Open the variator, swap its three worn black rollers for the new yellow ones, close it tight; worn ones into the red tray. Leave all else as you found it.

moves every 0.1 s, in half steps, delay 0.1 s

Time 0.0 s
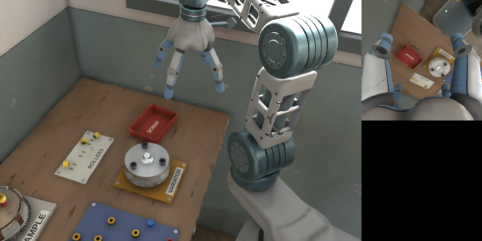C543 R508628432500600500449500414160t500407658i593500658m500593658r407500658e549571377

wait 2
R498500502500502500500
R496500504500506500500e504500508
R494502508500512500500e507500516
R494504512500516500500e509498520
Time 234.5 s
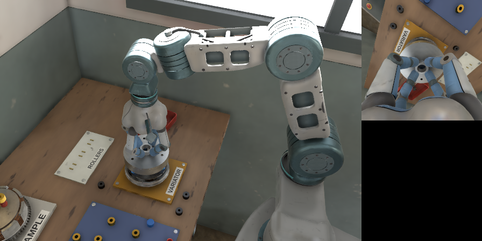C543 R484664398501600500415500553027t500478656i522500656m500524656r477500656e552579387

hold
R500502502
R502498500500502502500
R500500500
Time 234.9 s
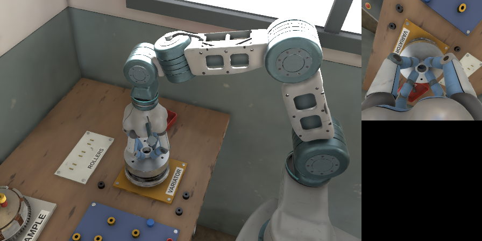C543 R484665398500600500415500553027t500478656i522500656m500524656r477500656e552579387

hold
hold
R502504500500498500500
R502510500500496500500
R500514500500496500500
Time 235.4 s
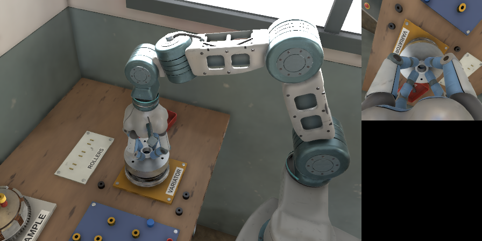C543 R484665398500600500415500553027t500478656i522500656m500524656r477500656e552579387

R500516500
R500514500
R500514500
R500512500
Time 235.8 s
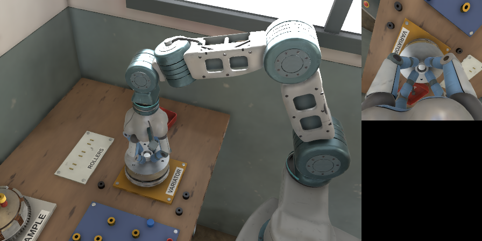C543 R484669398500600500414500552027t500478656i522500656m500523656r477500656e551580387

R500512500
hold
hold
hold
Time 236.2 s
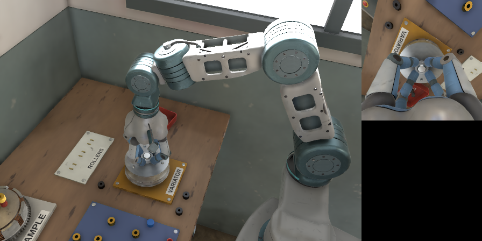C543 R484670398500600500414500552028t500477656i523500657m500524657r476500656e551580387

Rt500505498i491500496m500491496r509500496
Rt500499500i499500500m500499500r499500500
Rt500498500i502500500m500502500r498500500
Rt500497500i503500500m500503500r497500500
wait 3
Ri501500500
R500492500
R500476500500496500500
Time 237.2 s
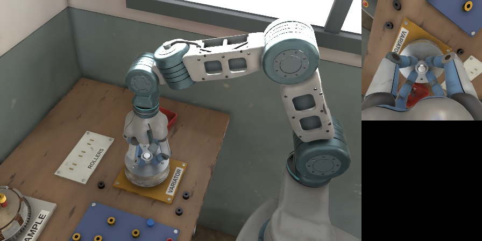C543 R484670398500600500414500552033t500475656i525500656m500527657r473500656e551580387

R508462494500484500500t500498500i502500500m500501500
R525458485500466500500t500497501i502500501m500501501r499500501
R547474472500444500500i503500501m500502501r498500501
R567500458500428498500
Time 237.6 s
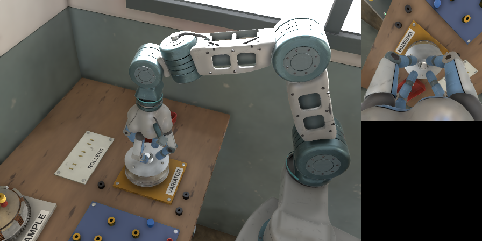C543 R487663396499600500407499536036t500473657i527500657m500528657r473500657e555578387

R580526451500418498500
R582544451500414498500t500499500
R573556456500416500500
R559566462500420500500e527500485
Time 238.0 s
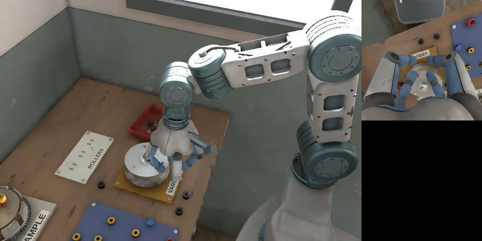C543 R503669386500600501402500478038t500471657i529500657m500529657r472500657e567574383

R541562473498434498500e506504488
R523548485498454498500
R508530496500474500500
hold
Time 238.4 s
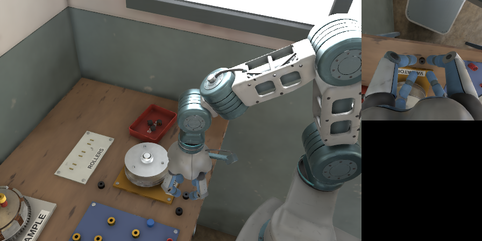C543 R510681382500600500420500440039t500471657i529500657m500529657r472500657e570574380

R500502500500498500500
hold
hold
R500502500t500504500i495500500m500495500r505500500
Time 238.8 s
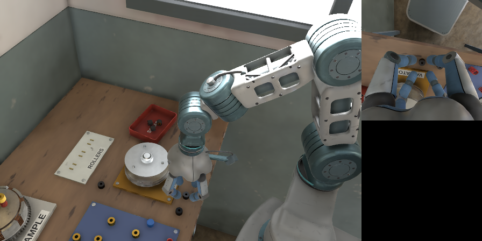C543 R511682382500600500421500438039t500471657i529500657m500529657r472500657e569575380

R500504500
R500504500t500504500i495500500m500495500
R500504500i498500499m500498499r502500499
R502504500t500503499i495500498m500495498r504500498
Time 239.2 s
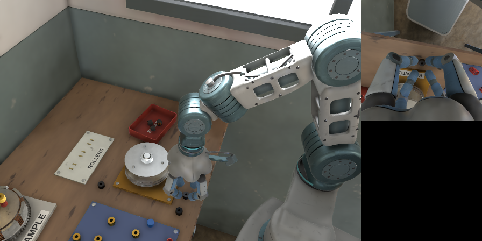C543 R511682382500600500421500438030t500475657i524500657m500524657r476500657e569575380

R502504498t500501499i498500499m500498499r502500499
R500504498t500502499i496500499m500496499r504500499
R498506500
hold
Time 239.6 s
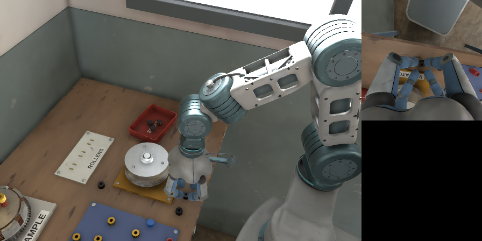C543 R511683381500600500421500438025t500477656i521500656m500521656r479500656e569575380

R500504500
R502504500t500497501i503500501m500503501r496500501
R500506500t500501500i499500500m500499500r501500500
R500506500t500501500
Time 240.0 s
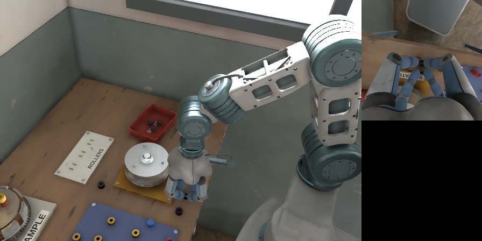C543 R511684381500600500421500438025t500476657i520500656m500520656r479500656e568575380

hold
R502504500
R500504500t500499501i504500502m500504502r496500502
R500506500
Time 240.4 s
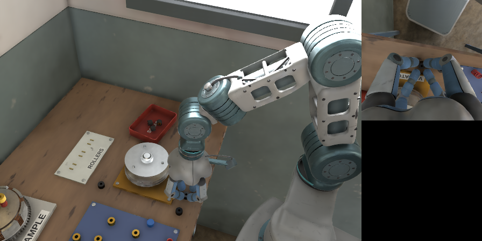C543 R511685381500600500421500438022t500478656i519500656m500519656r481500656e567575380

R500506500
R500508500
R500510500m500501500
R500508500
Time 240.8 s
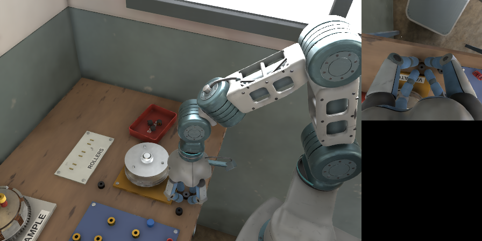C543 R511687381500600500421500438027t500477657i522500658m500522658r478500657e566575380

R500504500
Ri501500500r499500500
hold
Rm500501500r498500500
Rt500504500i496500500m500496500r504500500
hold
Rt500504500
Rt500505500i495500500m500495500r504500500
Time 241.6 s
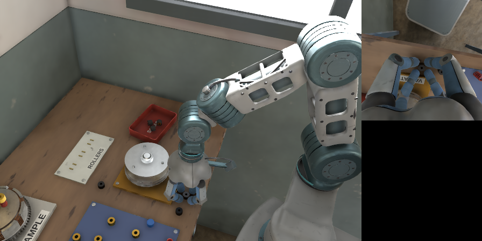C543 R511687381500600500421500438021t500480657i520500657m500520657r481500657e566576380

Rr504500500
Rt500501500i499500500m500499500r501500500
Rt500505497i492500495m500492495r509500495
Rt500510494i483500491m500484491r517500491
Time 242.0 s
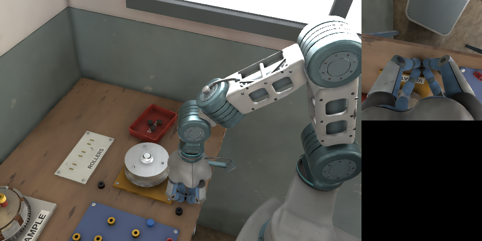C543 R511687381500600500421500438016t500483658i518500658m500517658r483500658e566576380

Rt500513492i479500487m500479487r521500487
Ri480500489m500481489
R500492500t500511494m500481489r519500489
R500474500
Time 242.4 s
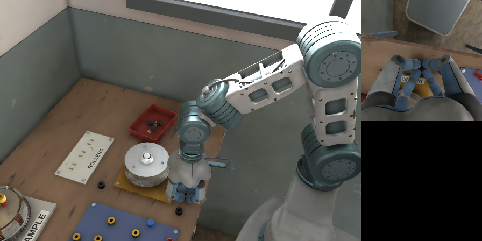C543 R511688381500600500421500438012t500484656i516500656m500516656r485500656e566576380

R494450504500480500500
R486430514500446500500
R471422527500418500500
R455424541500402500500
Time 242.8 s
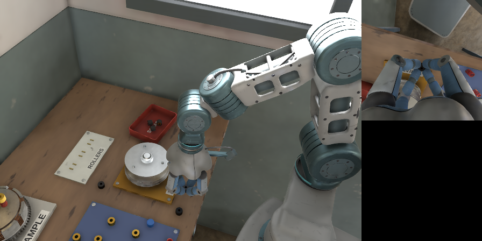C543 R510678383500600500433500426012t500484656i516500656m500516656r485500656e570574381

R442434552500394498500
R434446562502392498500
R430458566502394500500
R428470568500394500500
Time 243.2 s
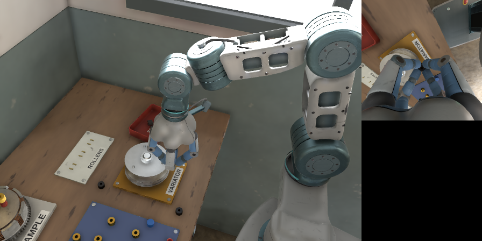C543 R499664393500600500500500400012t500484656i516500656m500516656r485500656e566573385

R430490566500398500500e433522526
R436516558502404502500e435526524
R455530543502422502500e453524518
R475534523502444502500
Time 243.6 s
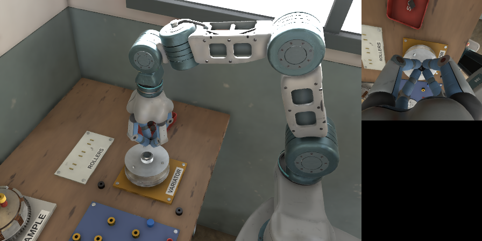C543 R485662406501600499566499425012t500484656i516500656m500516656r485500656e552577390

R492526508502468502500
hold
R500504500500498500500
R500500500500500500500
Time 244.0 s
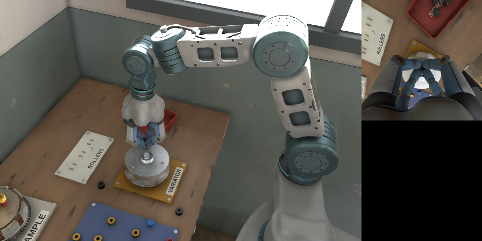C543 R481667409500600500584500446012t500484656i516500656m500516656r485500656e548580392

hold
R500500498
R500506500
R500512500
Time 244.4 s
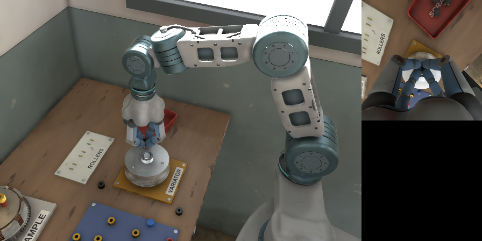C543 R481667409500600500584500446012t500484656i516500656m500516656r485500656e548580392

R500514500
R500514500500508500500
R500508500500546500500
R500502500500588500500
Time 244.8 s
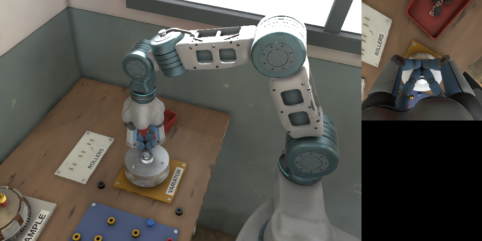C543 R481669409500600500583500444012t500484656i516500656m500516656r485500656e547580392

R500502500500610500500
R500502500500614500500
R500502500500616500500
R500502500500616500500
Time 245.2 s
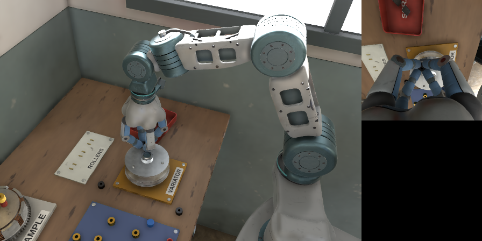C543 R481670409500600500528500404012t500484656i516500656m500516656r485500656e547579392

R500502500500614500500e502506500
R500502500500614500500
R500502500500614500500
R500502500498614500500
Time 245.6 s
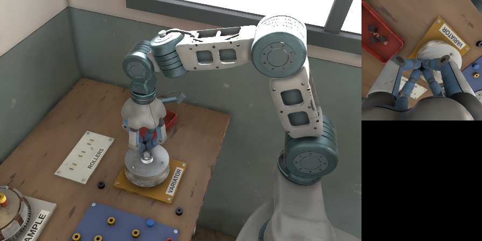C543 R481670409500600500448500414012t500484656i516500656m500516656r485500656e547580392

R500502500498614500500
R500502500500616500500
R500502500500616500500
R500502500500614500500
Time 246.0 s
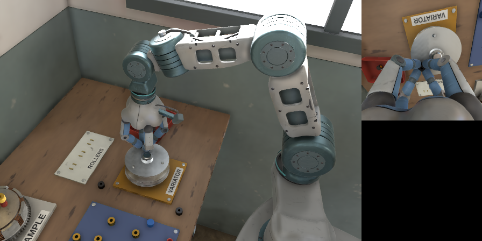C543 R481670409500600500400500490012t500484656i516500656m500515656r485500656e547579392

R500502500498614500500t500510495i480500488r520500488e502504502
R500502500500614500500
R500502500500614500500
R500502500500614500500
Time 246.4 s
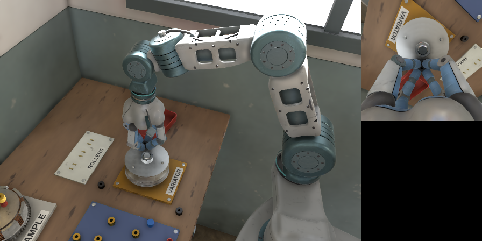C543 R481670409500600500419500558012t500484656i516500656m500516656r485500656e547579392

R500502500500614500500
R500502500500614500500
R500502500500616500500
R500502500500616502500e506504500
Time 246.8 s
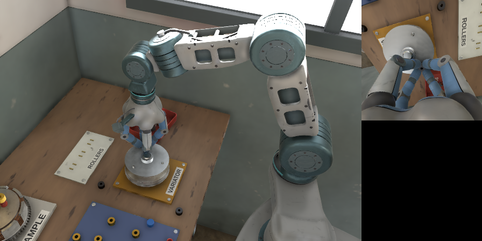C543 R481670409500600500487500599012t500484656i516500656m500515656r485500656e546579392

R500502500500614502500
R500500500500614502500
R500502500498614500500
R500502500500614500500
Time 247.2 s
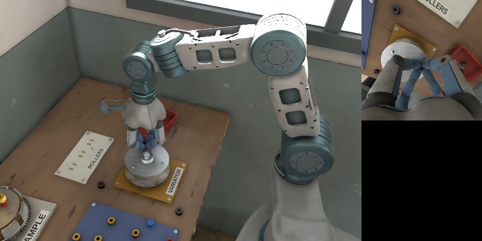C543 R481670409500600500564500577012t500484656i516500656m500515656r485500656e547579392

R500502500500614500500
R500500500500608500500
R500500500500570500500
hold
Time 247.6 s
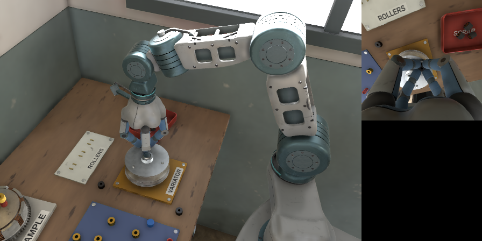C543 R481670409500600500600500507012t500484656i516500656m500515656r485500656e546578392

R500502500500504500500
hold
hold
R500500500500498500500t500505498i490500495m500490496r510500495
R500500500500496500500t500500499i501500500m500499500r501500500
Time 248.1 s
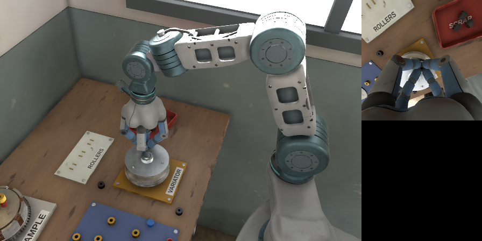C543 R481670409500600500600500495013t500484656i516500656m500516656r485500656e546578392

R500498500500496500500t500498500i502500500m500502500r498500500
R500498500500488500500
R500496500500454500500
R500494500500416500500e506504500
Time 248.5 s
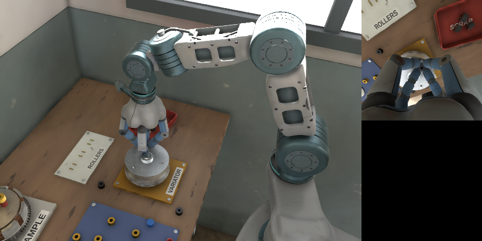C543 R481669409500600500600500503017t500482656i518500656m500518656r482500656e546578392

R500496500500394500500
R500498500500390500500
R498500500500390500500i501500500m500501500r499500500
R500500500500390500500
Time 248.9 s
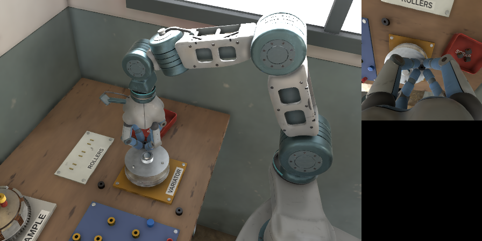C543 R481669409500600500565500576017t500482656i518500656m500518656r482500656e547578392

R500500500500390500500
R500500500500390500500t500499500m500501500r499500500
R500500500500390500500t500498501i502500501m500502501r498500501e500508502
R500500500500392500500t500497501
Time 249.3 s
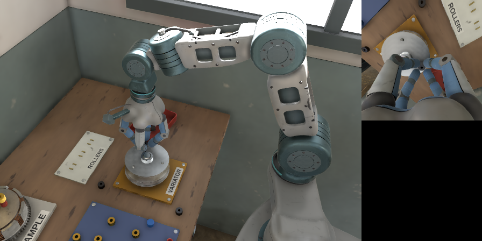C543 R481669409500600500491500600019t500481656i519500656m500519656r481500656e547579392

R502500500500392500500i502500501m500502501r498500501
R500500500500390500500
R500500500500390500500
R500500502500390500500i501500500r499500500
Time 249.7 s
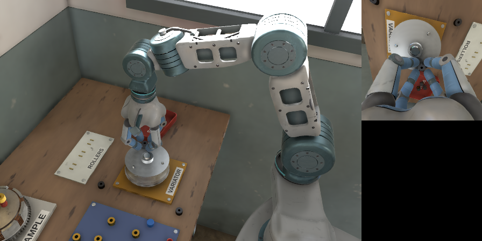C543 R481669409500600500423500564023t500479657i521500657m500521657r480500657e547579392

R500500500500390500500
R500500500500390500500
R500498500500390500500
R498500500502390500500m500501500e498508500
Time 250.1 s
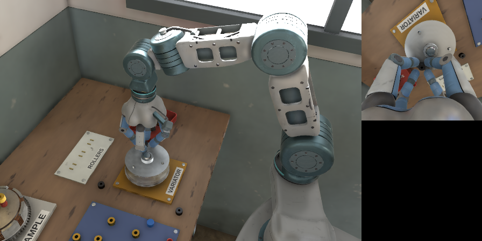C543 R481669409500600499400500490023t500479657i521500657m500521657r479500657e547579392

R500500500502390500500
R502500498500392500500
R500500500500392500500
R498500500500390500500
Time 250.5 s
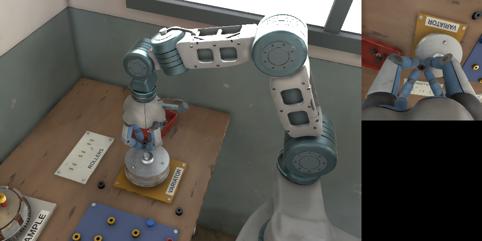C543 R481669409500600500429499429024t500479657i521500657m500522657r479500657e547579392

R500500500502390500500
R500502500502390500500
R500504500500390500500
R500504500500398500500e498508502
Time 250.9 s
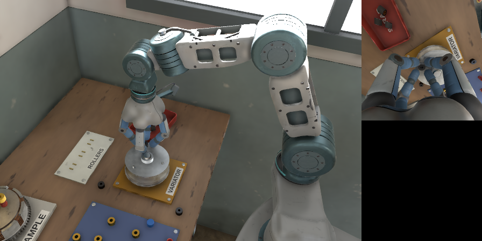C543 R481669409500600500501500400023t500479657i521500657m500521657r479500657e547579392

R502504500500434500500
Rm500501501
hold
R498500500500500500500m500502501
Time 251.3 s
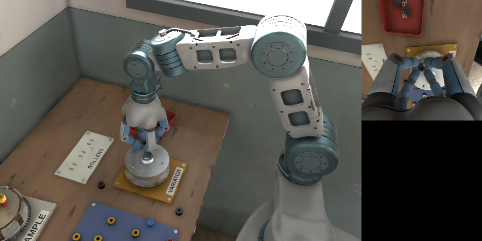C543 R481669409500600500539500408022t500479657i521500657m500520657r479500657e547580392

Rm500502501
hold
Rt500504500i496500500m500496500r504500500
R500500498502502500500
R500502498500504500500i496500500m500496500r504500500
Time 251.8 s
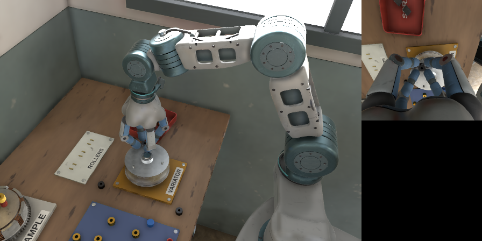C543 R481669409500600500539500408020t500481657i520500657m500519657r480500657e547580392

R500502500500504500500t500504500i495500500m500496500r504500500
R500502502500526500500t500503498i494500497m500495497r505500497
R500500500500568500500t500506496i490500494m500489494r511500494
R500500500500598500500t500509495i485500491m500484491r515500491
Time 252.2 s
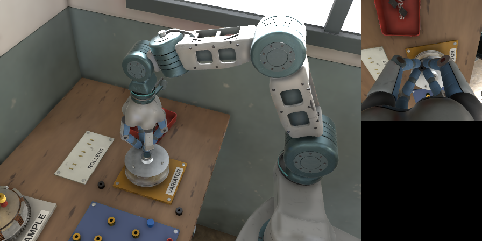C543 R481670409500600500525500403014t500483657i517500657m500517657r483500657e547580392

R500500500500608500500t500510495i484500491m500483491r516500491
R500498500500610500500t500511494i482500490m500482489r517500490
R500498500500610500500m500482490
R500498500500610500500e502504500
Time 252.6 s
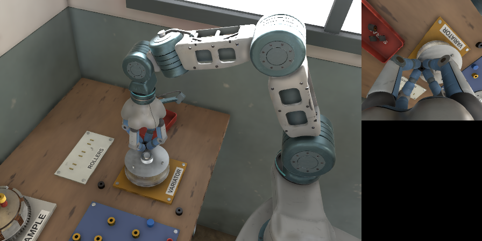C543 R481670409500600500442500418012t500484656i516500656m500515656r485500656e547579392

R500498500500610500500t500510495
R500498500500610500500
R500498500500610500500
R500498500500610500500
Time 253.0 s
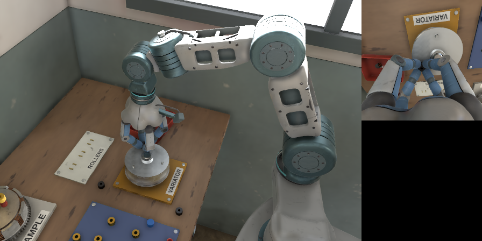C543 R481670409500600500403500474012t500484656i516500656m500515656r485500656e547580392

R500498500500610500500
R500498500500610500500
R500498500500608502500e506504500
R500498500500608502500
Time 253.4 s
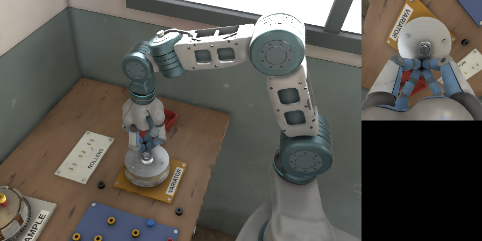C543 R481670409500600500419500558012t500484656i516500656m500515656r485500656e547579392

R500498500500610500500
R500498500498610500500
R500498500500610500500
R500498500500610500500
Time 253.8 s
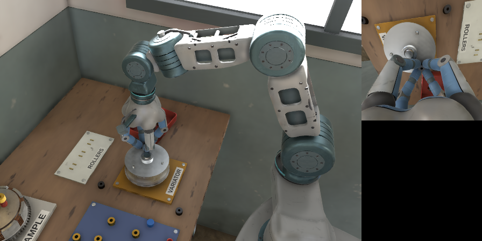C543 R481670409500600500484500599012t500484656i516500656m500515656r485500656e546579392

R500498500500610500500
R500498500500610502500
R500498500500610500500e504502500
R500498500500610500500
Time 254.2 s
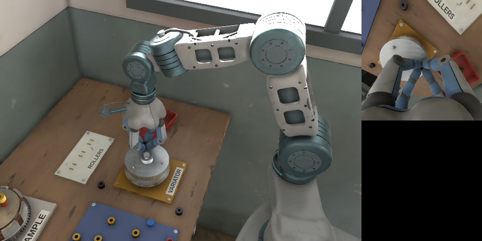C543 R481670409500600500559500581012t500484656i516500656m500515656r484500656e546579392

R500498500500610500500
R500498500500610500500
R500498500500610500500
R500498500500586500500
